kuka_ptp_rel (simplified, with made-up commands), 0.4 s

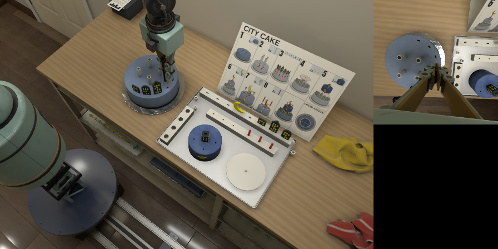R joints 35 35 126 0 19 -28, 525 -342 164, 0 0 -100, -11 -99 0, 4. Torso joints 220. Base. Camera 18 -824 1044, 37 30 -88, 58 -81 -3

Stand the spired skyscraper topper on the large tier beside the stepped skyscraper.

PTP_REL {A1 0.74, A2 0.32, A3 0.53, A4 0.01, A5 -0.84, A6 -0.75}
GRIP(5.2)
